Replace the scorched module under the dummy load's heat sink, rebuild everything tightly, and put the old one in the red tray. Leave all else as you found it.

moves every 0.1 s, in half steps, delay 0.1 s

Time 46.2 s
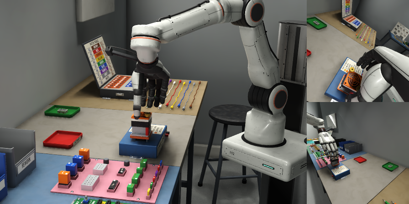C517 R489613604491600502519500598101t521506676i530627678m506629678r482629673l461622657e575533630

R500566503t500504500i500495500m500495500r500495500l500499499
R501558501t500502500i500496500m500495500r500495500l500497500
R501542501t500505500i500498500m500499500
R503528503t500499500i500499500r500499500
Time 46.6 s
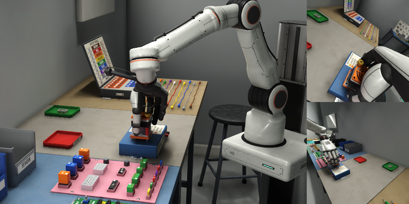C517 R488628605491600502519500598081t521516676i530618678m506619678r482619673l461620655e572534628

R503518503t500505500i500497500m500498500r500499500
R501512501t500499500i500499500
R501506501
Ri500501500
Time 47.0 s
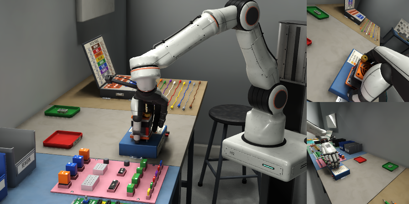C517 R488633605491600502519500598075t521519676i530615678m506617678r482617673l461620655e571535627

hold
Rt500504500i500496500m500496500r500496500l500497500
Rt500510500i500490500m500490500r500490500l500491500
Rt500501500i500498500m500497500r500494500l500494500
Rt501515498i500493499m500496499r500495500l500494500
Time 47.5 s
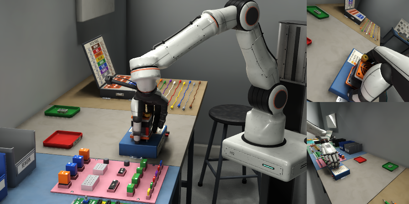C517 R488633605491600502519500598068t521521676i530611678m506612678r482612673l461616655e571535627

Rt502531494i500485498m500493498
Rt504549486i499474495m500487497r500497500l500496500
Rt504547486i499474495m500486497r500492498
R500494503t504548485i499471494m500484496l500496500
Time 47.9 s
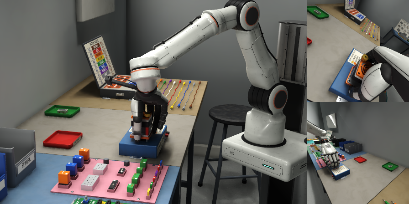C517 R488633605491600502519500598060t522528676i530609678m506610678r482609673l461610655e571535627

R500488503t504547485
R501484501t503546486i500473494r501494499
R501482501t503542488i500477495m501487497
R501484501t502536490i500480496m501489497r501496500
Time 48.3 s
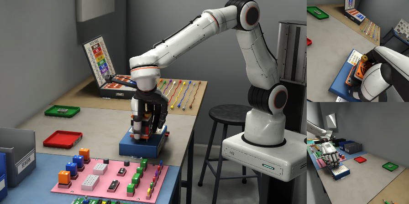C517 R488632605491600502519500598059t522528677i530608678m505609678r482607672l461606655e572535627

Rt501531492i499483497m500490498
Rt501526494i499485497m500491498r501497500
Rt501524495i499486498m500492498
R501496501
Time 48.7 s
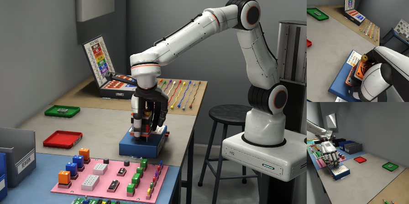C517 R488630605491600502518500598060t522527676i530609678m506609678r482607673l461606655e572535627

R501488501t501527494i500484497m500491498r500496499
R501474501t501532493i500482497m500490498r500495499
R501454501t501535491i500480496m501489497
R501434501
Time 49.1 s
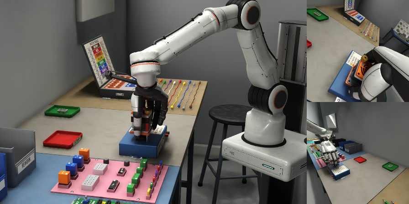C517 R488628605491600502519500598060t522527676i530608678m505609678r482607673l461606655e573534628

R501424501
R502430504
R505438510500494500500
R512452519500486500500
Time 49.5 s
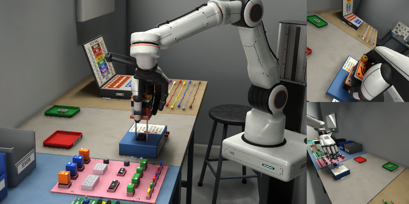C517 R488614605491600502519500598060t522527676i530608678m506609678r482607673l461606655e575533630

R521472533500476500500
R527492544500470500500
R529498548500466500500
R529500548500466500500
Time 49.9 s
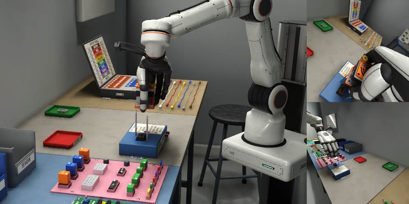C517 R492608611491600500502500600060t522527676i530608678m506609678r482607673l461606655e585528637

R529502546500466500500
R529508546501466501500
R530516547503470500500
R532528548501476499500
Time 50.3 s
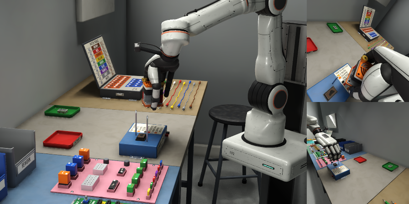C517 R498610621491600497475501597060t522527676i530608678m506609678r482607673l461606655e600524648

R529540548500480500500
R529550548501482501500
R526554543501484501500
R521552533500486500500
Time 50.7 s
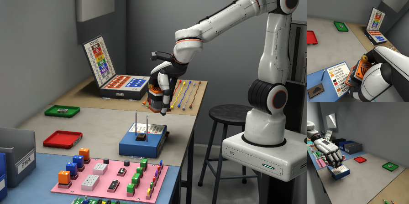C517 R504619631492600496458501591060t522527676i530608678m506609678r482607673l461606655e612524656

R512548519
R506544508
R503536503
R501524501
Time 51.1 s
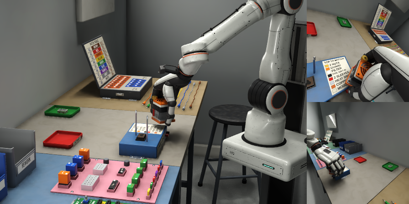C517 R508631636492600495452501588060t522527676i530608678m506609678r482607673l461606655e615524657

R501514501
R500508500
R500502500
R500498500
